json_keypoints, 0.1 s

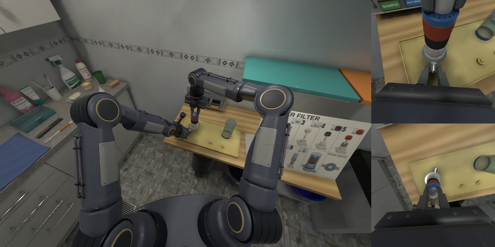R 567 -127 147, 0 0 -100, -58 -81 0, 23. L 536 -86 27, 41 -54 -73, -80 -60 0, 21. Base. Camera 51 -10 681, 64 -8 -76, -12 -99 0
{"right": {"points": [567.2, -127.0, 267.3, 579.5, -108.9, 147.3, 554.3, -144.3, 147.3]}, "left": {"points": [486.7, -20.3, 114.9, 520.1, -97.7, 27.1, 552.5, -73.3, 27.3]}, "base": [0.0, 0.0, 0.000]}

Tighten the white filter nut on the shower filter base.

{"right": {"points": [567.3, -127.2, 267.6, 576.2, -122.1, 147.6, 558.2, -131.3, 147.6]}, "left": {"points": [486.8, -20.2, 114.7, 528.4, -91.5, 27.0, 544.3, -79.5, 27.0]}, "base": [0.1, 0.1, 0.000]}
